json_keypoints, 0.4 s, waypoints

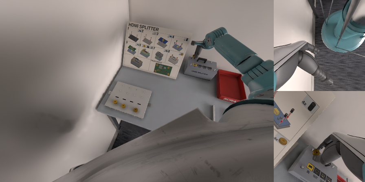R 468 -648 982, 0 0 -100, 70 -71 0, 9, tips 15 30 124, 15 64 126, 7 45 63. L -22 256 644, -71 0 -70, -70 3 71, 96, tips 15 12 123, 21 -106 124, 4 -106 125. Base. Head -26 57. Camera 94 -30 1480, 49 -23 -84, -43 -90 0
{"right": {"points": [467.5, -648.5, 1101.9, 457.8, -637.6, 981.9, 478.5, -658.6, 981.9], "thumb": [15.3, 29.9, 124.1], "index": [15.5, 64.2, 125.5], "middle": [6.9, 44.6, 63.5]}, "left": {"points": [63.1, 256.7, 728.5, -63.0, 258.0, 685.4, 18.5, 254.7, 602.9], "thumb": [15.1, 12.0, 123.1], "index": [21.2, -105.7, 124.2], "middle": [4.1, -106.2, 125.3]}, "base": [0.0, 0.0, 0.000], "head": [-0.445, 1.001]}

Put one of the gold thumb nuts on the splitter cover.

{"right": {"points": [487.0, -664.3, 1094.5, 479.1, -657.4, 974.5, 493.2, -671.6, 974.4], "thumb": [16.3, 38.6, 121.5], "index": [16.8, 55.2, 122.9], "middle": [6.8, 44.5, 63.7]}, "left": {"points": [63.4, 256.4, 728.1, -62.9, 258.0, 685.6, 18.2, 255.0, 602.7]}, "base": [-0.4, 0.4, 0.000], "head": [-0.443, 1.001]}
